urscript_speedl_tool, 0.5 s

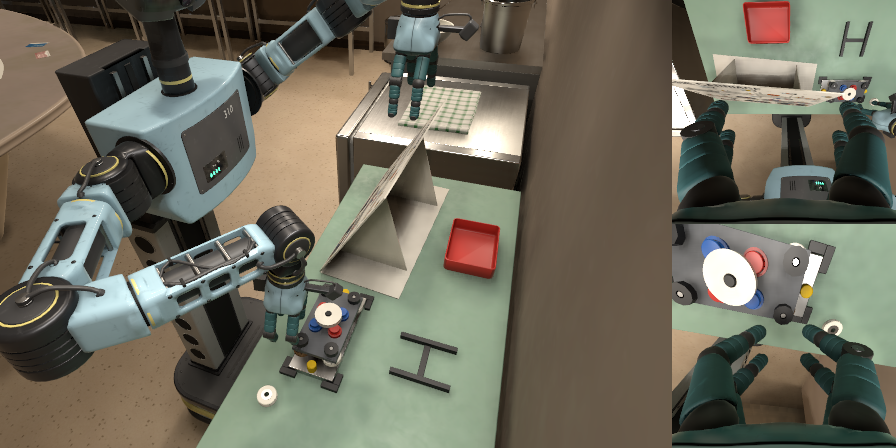R -116 628 441, -11 99 2, -14 0 -99, 37, tips 19 -26 131, 19 27 132, -19 27 132, -19 -27 132. L 120 328 704, 0 100 0, -37 0 -93, 112, tips 19 66 131, 19 -66 131, -19 -66 131, -19 66 131. Base. Camera 729, -3 67 75, 100 5 0

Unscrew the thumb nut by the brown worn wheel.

speedl(in_tool([0.004, 0.000, 0.018, 0.00, 0.00, 0.00]), a=5) # right
rq_move(190) # right
set_thumb([0.000, 0.000, 0.002]) # right
set_index([0.000, -0.004, 0.001]) # right
set_middle([0.000, -0.003, 0.001]) # right
set_ring([0.000, 0.004, 0.001]) # right
speedl(in_tool([0.000, 0.000, 0.000, 0.00, 0.00, 0.00]), a=5) # left
rq_move(0) # left
set_thumb([0.000, 0.000, 0.000]) # left
set_index([0.000, 0.000, 0.000]) # left
set_middle([0.000, 0.000, 0.000]) # left
set_ring([0.000, 0.000, 0.000]) # left
set_base([0.000, 0.000, 0.000])
